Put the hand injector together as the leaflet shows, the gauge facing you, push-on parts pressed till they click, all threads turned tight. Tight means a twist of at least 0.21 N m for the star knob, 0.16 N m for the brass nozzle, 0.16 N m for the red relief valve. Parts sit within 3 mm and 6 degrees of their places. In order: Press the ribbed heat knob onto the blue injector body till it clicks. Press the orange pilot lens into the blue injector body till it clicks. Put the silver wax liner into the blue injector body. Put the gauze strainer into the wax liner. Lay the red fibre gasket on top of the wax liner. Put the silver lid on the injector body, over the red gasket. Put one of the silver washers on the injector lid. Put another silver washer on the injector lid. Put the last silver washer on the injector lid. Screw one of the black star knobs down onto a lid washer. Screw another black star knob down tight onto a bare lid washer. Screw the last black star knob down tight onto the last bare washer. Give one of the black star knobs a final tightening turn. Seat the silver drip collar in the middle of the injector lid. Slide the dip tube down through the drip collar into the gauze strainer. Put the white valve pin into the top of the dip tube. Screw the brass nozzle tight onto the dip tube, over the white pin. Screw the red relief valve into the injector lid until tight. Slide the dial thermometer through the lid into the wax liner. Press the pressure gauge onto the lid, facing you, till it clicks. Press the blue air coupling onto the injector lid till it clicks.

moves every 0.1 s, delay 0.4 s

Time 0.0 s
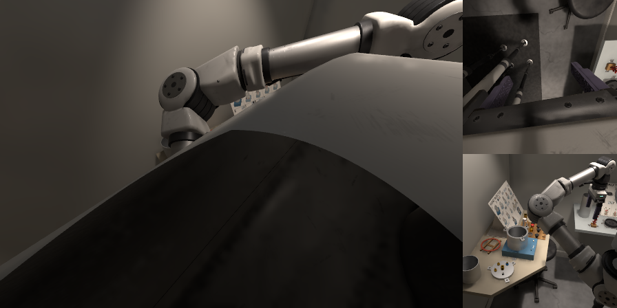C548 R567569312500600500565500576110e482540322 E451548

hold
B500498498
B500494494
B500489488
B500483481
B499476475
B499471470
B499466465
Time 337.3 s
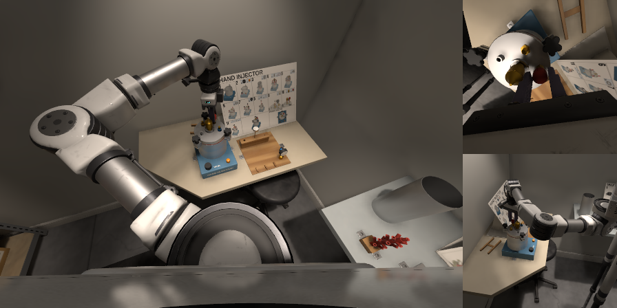C555 R484609370500600500474500597030e431554297 E499555

R500500500500440500500
R501500500500441500500
R500500499500441500500e501495498
R500499500500441500500e498504500
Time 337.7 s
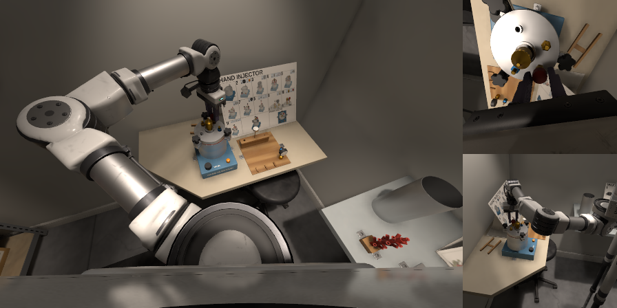C555 R484609370500600499417500555030e432549296 E499555

R500500500500440500500
R500500500500440500500e500497499
R501500499500440500500e499502499
R500500500500441500500
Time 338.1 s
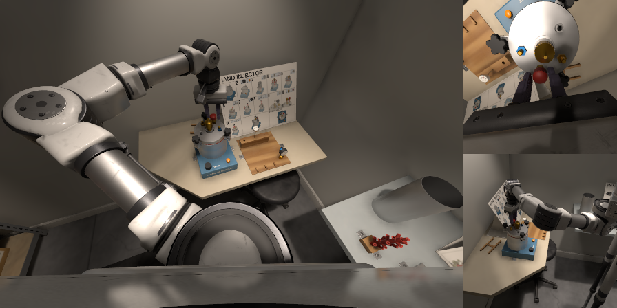C555 R484609370501600499406501466030e433547296 E499555

R500500501500442500500e499503500
R500499500500459500500e498507501
R500500500500481500500
hold
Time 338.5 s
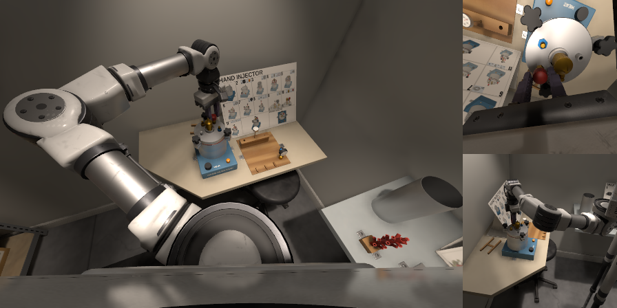C555 R485609370501600500452501412030e433546295 E499555

hold
hold
R500501500500500500470
hold
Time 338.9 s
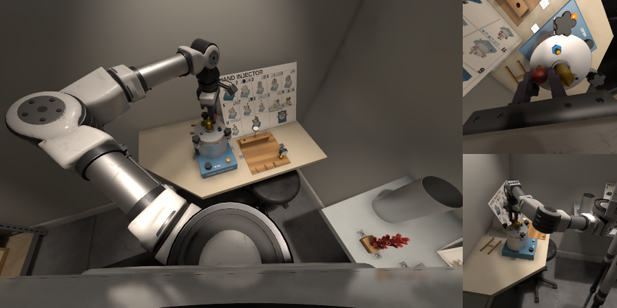C555 R484608370501600500488500401030e432547295 E499555

hold
hold
hold
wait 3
R500500500500509500500
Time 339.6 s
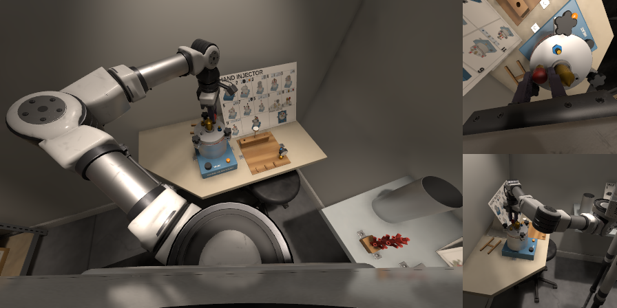C555 R484608370501600500488500401030e432547295 E499555

R500500500500530500500
R500500500500549500500
R500500500500558500500
R500499500500554500500
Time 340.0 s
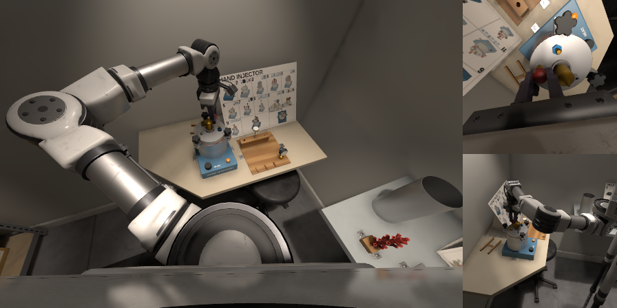C555 R484608370501600500484500401024e432548296 E499555

R499499500500540500500
R500499500500527500500
R500499501500521500500
R500499501500520500500
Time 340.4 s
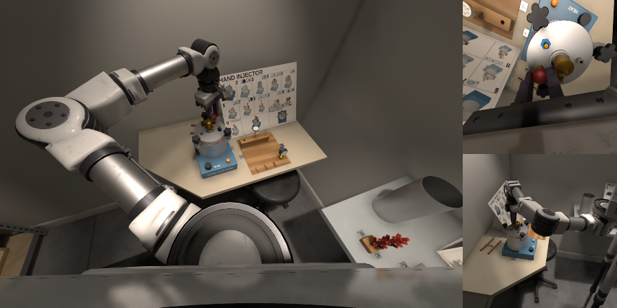C555 R484609370501600500429500430024e431552297 E499555

R500499501500519500500
R499499501500525500500
R499499501501540500500
R499499501501547500500
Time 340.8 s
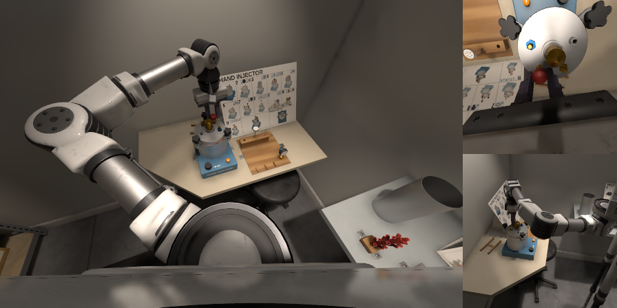C555 R484609370501600499406500466024e431554297 E499555

R500499501500538500500
R500499501500526500500
R500499501501521500500
R500499501501520500500
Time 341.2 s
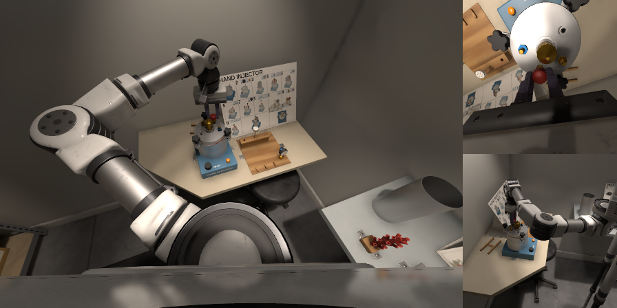C555 R484609370500600499401501515024e431557297 E499555

R500499501500520500500e499507501
R500499502500525500500
R500499502501539500500
R500499502501552500500
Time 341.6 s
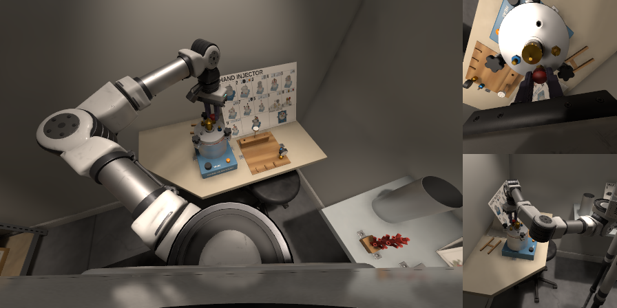C555 R484609370500600499412500547024e430558298 E499555

R500499502501559500500
R500499502501560500500
R500499502501559500500
R501499502501559500500
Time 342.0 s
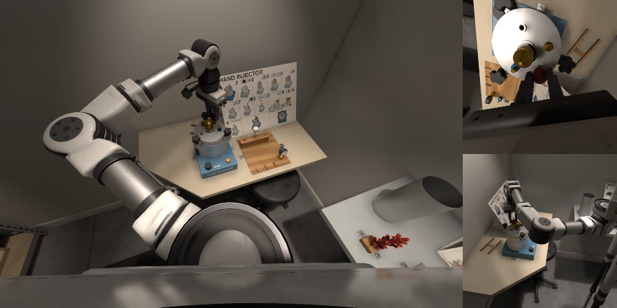C555 R484609370500600500438500578024e430561299 E499555

R501499502500560499500
R501499501500560499500e500495499
R501499501501560499500
R501499501501554500500
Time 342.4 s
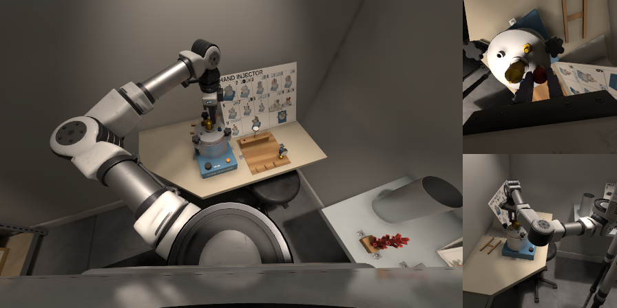C555 R484609370500600500515500599024e430564299 E499555

R501499501501540500500
R501499501501527500500
R501499501501521500500
R501499501500519500500
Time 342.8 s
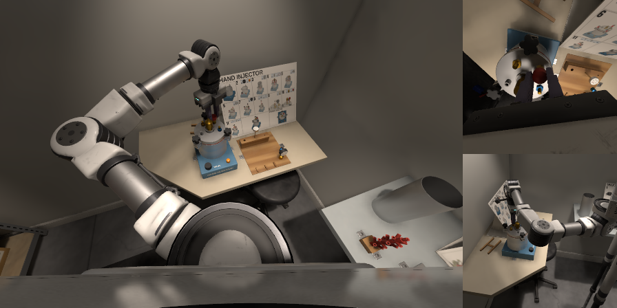C555 R484609370500600500583500555024e430564299 E499555

R501499501500519499500
R501499501501525499500
R501499500501540500500
R501499500501544500500
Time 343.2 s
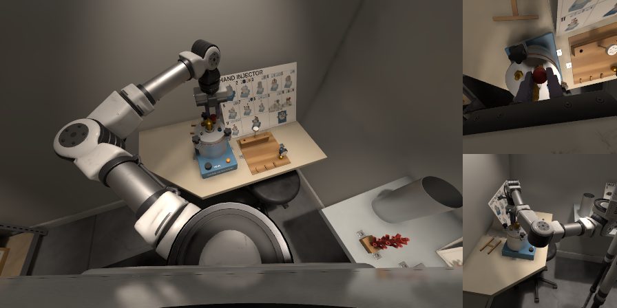C555 R484609370500600500599500516024e430565299 E499555

R501499500500529499500
hold
hold
hold
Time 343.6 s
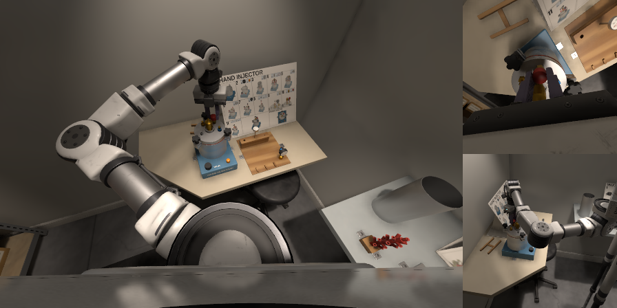C555 R485609370500600500595500469024e430567299 E499555

R500499500500500500510
R500499500500500500506
hold
hold
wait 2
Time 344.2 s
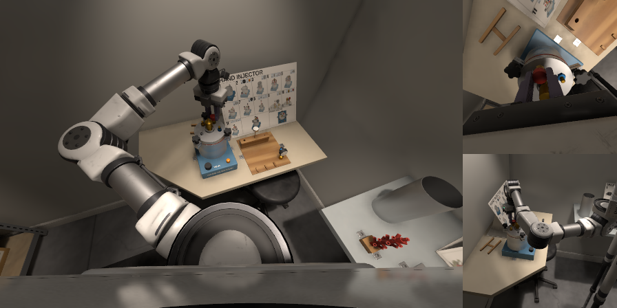C555 R485609370500600500592500460024e430567299 E499555

R500500500500491500500
R500500500500470500500
R500500500500451500500
R500500500500442500500
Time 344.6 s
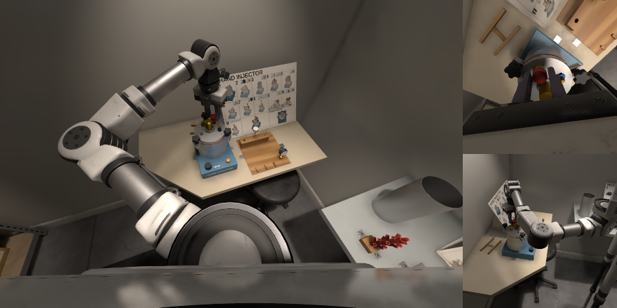C555 R485609370501600500592500461030e430567299 E499555

R500500500500441500500
R500500500500441500500
R500500500500440500500
R500500500500440500500
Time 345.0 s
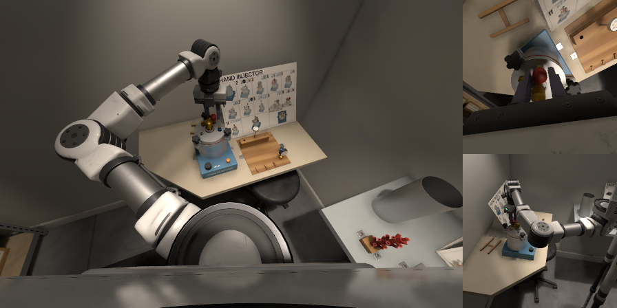C555 R485609370500600500597500526030e430565299 E499555

R500500500500441500500
R500500500500441500500
R501500500500440499500
R500500500500440500500
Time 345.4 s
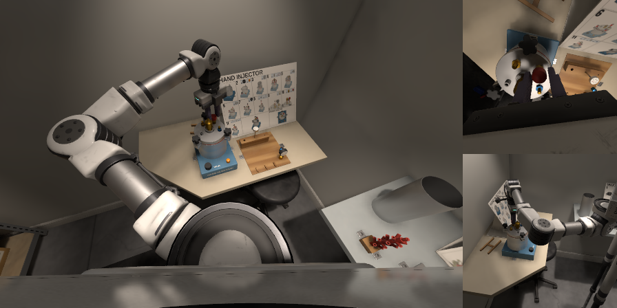C555 R485609370500600500555500584030e430561298 E499555

R500500500500441500500
R500500500500441500500
R500500500500441500500
R501500500500440500500e501492498
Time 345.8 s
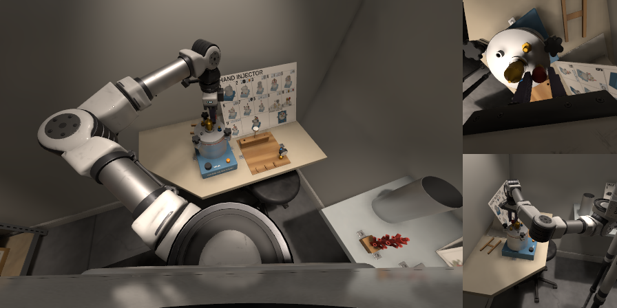C555 R485609370500600500465500594030e431557298 E499555

R500500500500440500500
R501500500500441500500
R500500499500441500500
R500500500500441500500
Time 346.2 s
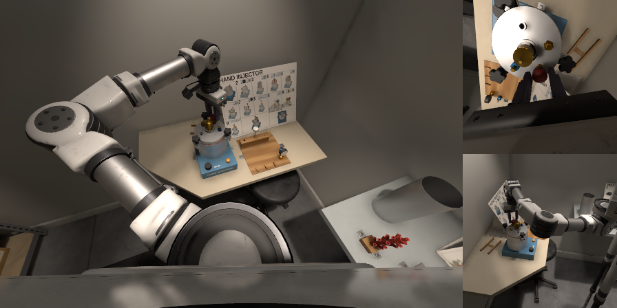C555 R485609370500600500407500538030e432552297 E499555

R500500500500441500500
R500500500500440500500e500498499
R501499500500440500500e499502500
R500500500500441500500
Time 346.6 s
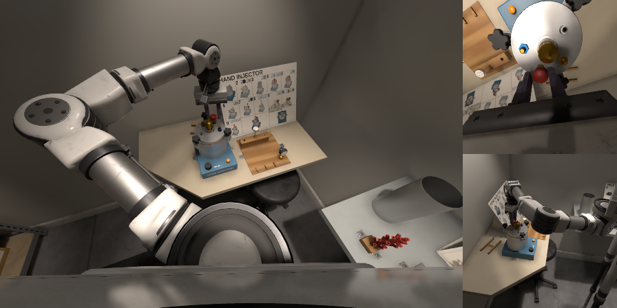C555 R485609370501600500409501457030e433547296 E499555

R500500500500449500500e501496499
R500500500500470500500
hold
hold
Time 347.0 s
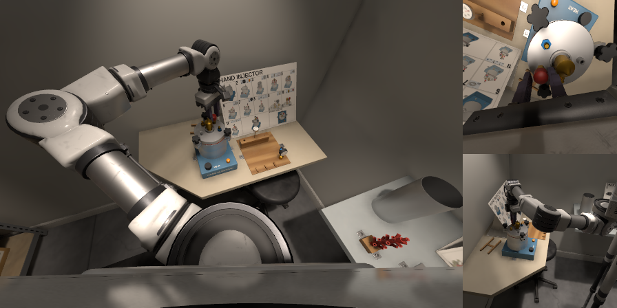C555 R485609370501600500470500405030e433546296 E499555

hold
R500500499500500500470
hold
R500500500
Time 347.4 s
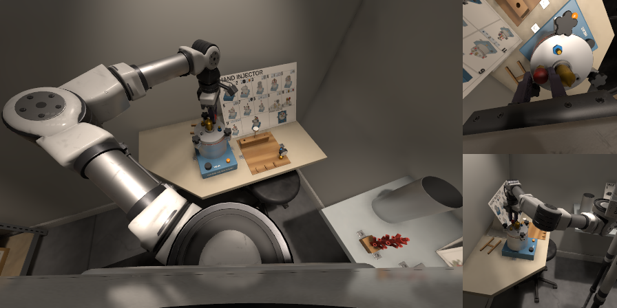C555 R485609370501600500486500401030e433546296 E499555

hold
R500500501500502500500
R500500501500519500500
R500500501500541500500
R499500501500555500500
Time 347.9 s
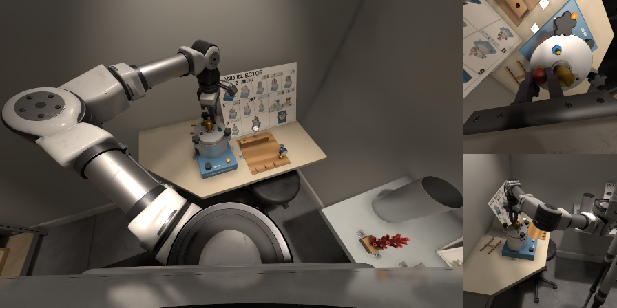C555 R485609370501600500486500401024e433546295 E499555

R499500501500559500500
R499500502500560500500
R499500502500560500500
R500500502501560500500
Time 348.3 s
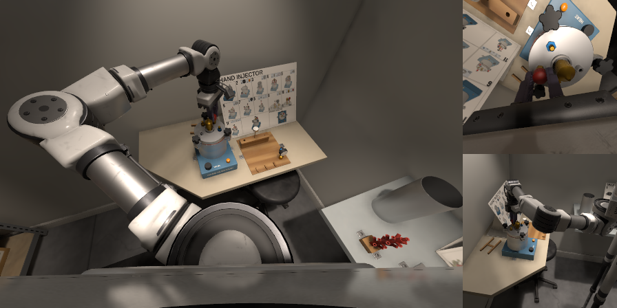C555 R485609370501600500436500423024e432549296 E499555

R500499503501559500500
R500499503501548500500
R500499503501533500500e499510502
R500499503501524500500
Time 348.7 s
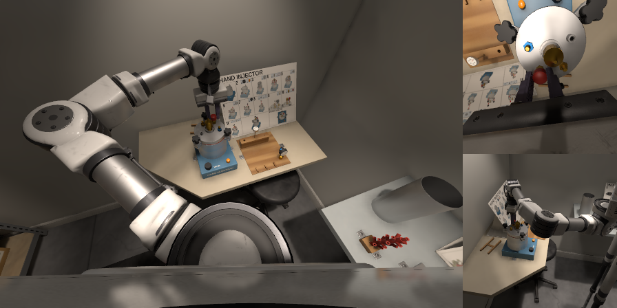C555 R484609369500600499400500495024e431554297 E499555

R501499503501521499500
R501499503501520499500
R501499503501521500500
R501499503501533499500
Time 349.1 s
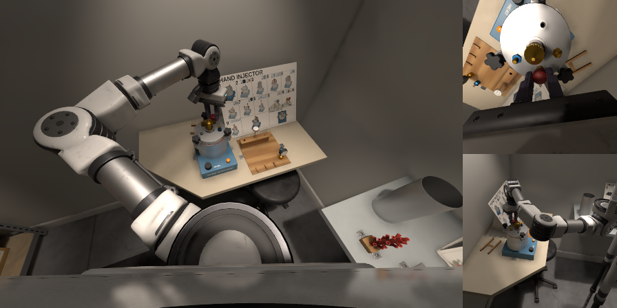C555 R484609369500600499407500537024e431557298 E499555

R501499503501547499500
R501499503501557499500
R502499503501560499500
R502499503501560499500
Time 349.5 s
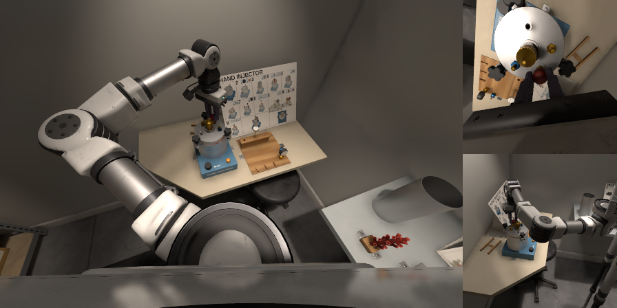C555 R484609369500600499424501565024e431559298 E499555

R502499503501560499500
R502499503501560499500
R503499502501561499500
R503499502501561499500
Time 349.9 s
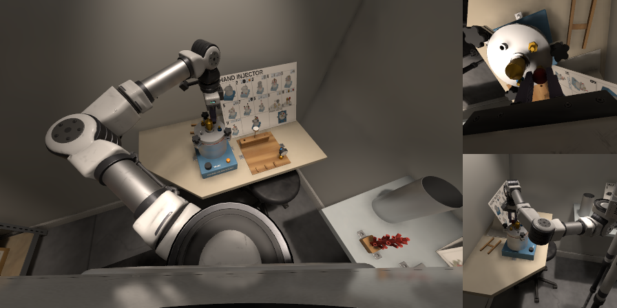C555 R484609370500600500494500600024e430562299 E499555

R503499501500560499500e501497501
R503499501500560499500e500494499
R502499501501560499500
R502499500501560499500
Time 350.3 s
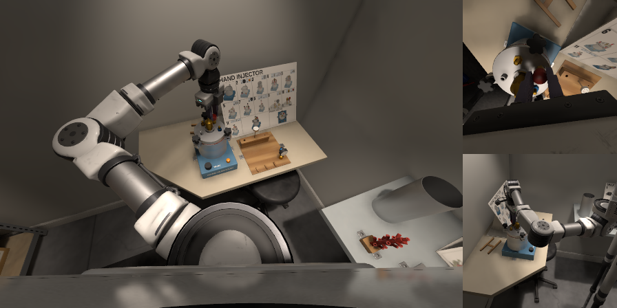C555 R484609370500600500570500572024e430565299 E499555

R502499500500559500500
R502499500500542500500
R502499500500520499500
hold
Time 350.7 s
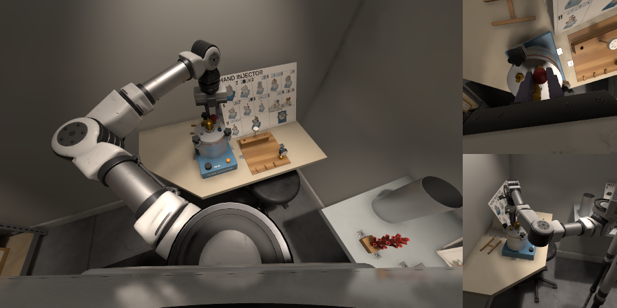C555 R484609370500600500599500487024e430565299 E499555

R501499500
hold
R501499500500500499510
R501499500500500499506
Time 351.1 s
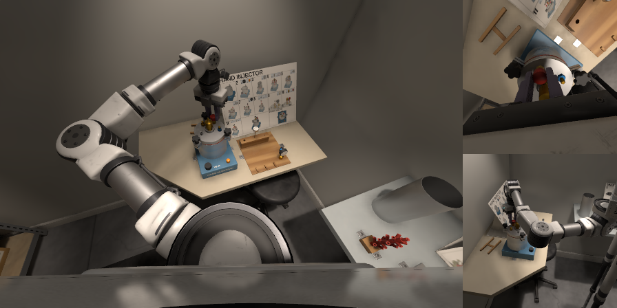C555 R485609370500600500592500461024e430566299 E499555

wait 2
R500500500500492500500
R500500500500470500500
R500500500500451500500
R500500500500442500500
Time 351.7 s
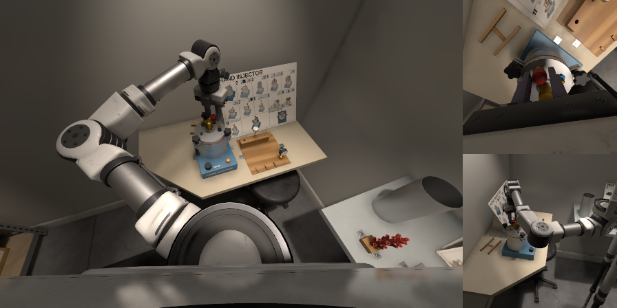C555 R485609370501600500592499461030e430566299 E499555

R500501500500441500500
R500500500500440500500
R500500500500440500500
R500500500500441500500
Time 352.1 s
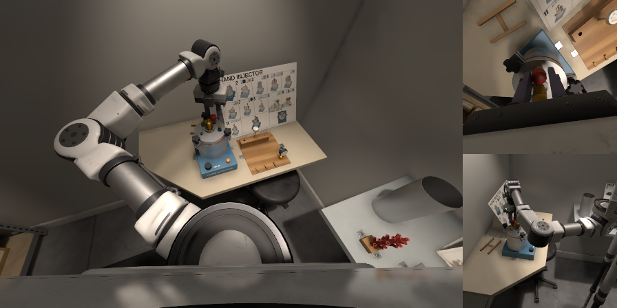C555 R485609370501600501599499516030e430564299 E499555

R500500500500441499500
R500500500500441499500
R500500500500440500500
R500500499500440500500
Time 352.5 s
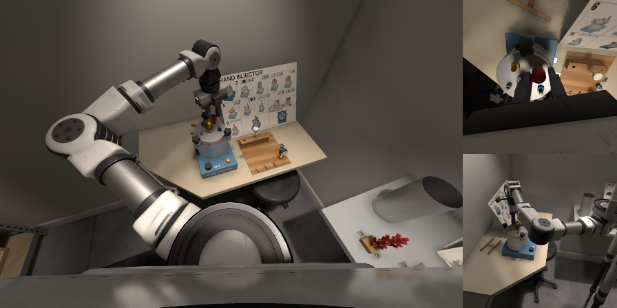C555 R485609370500600501554500584030e431560298 E499555

R500500499500440500500
R500500500500441500500
R500500500500441500500
R500500500500441500500
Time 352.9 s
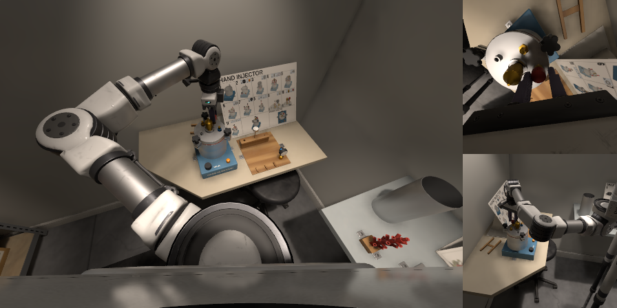C555 R485609370500600500474500597030e431556298 E499555

R500500500500440499500
R500500500500440499500
R500500500500441500500
R500500500500441500500e503491499
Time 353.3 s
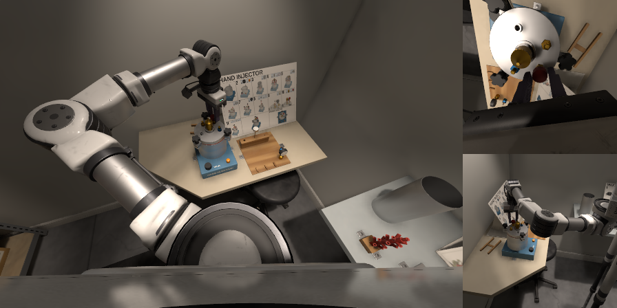C555 R485609370500600500417500556030e432550297 E499555

R500499500500441500500e499502500
R500500500500440500500
R500500500499440500500e500502501
R500500500500441500500e499503500
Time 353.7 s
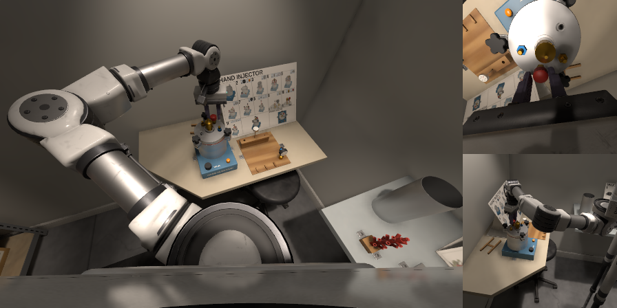C555 R485609370500600500403500476030e433545296 E499555

R500500500500449500500
R500500500500470500500
hold
hold
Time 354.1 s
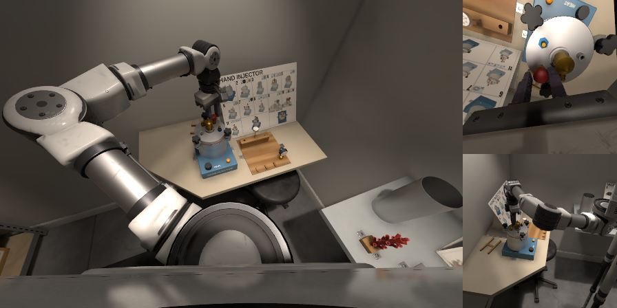C555 R485609370501600500453500412030e433547296 E499555

hold
R500500500500500500470
hold
hold
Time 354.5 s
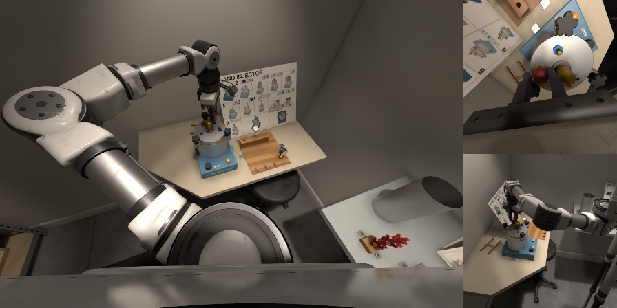C555 R485609370501600500487500401030e433545296 E499555

hold
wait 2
R500500501500509500500
R500500501501530500500
R500500501501549500500
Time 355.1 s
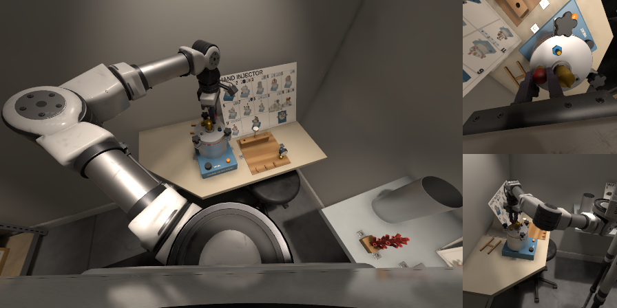C555 R485609370501600500487500401024e433545296 E499555

R500500501501559500500
R500500502501560500500
R500500502501560500500e496518503
R500500502501554499500
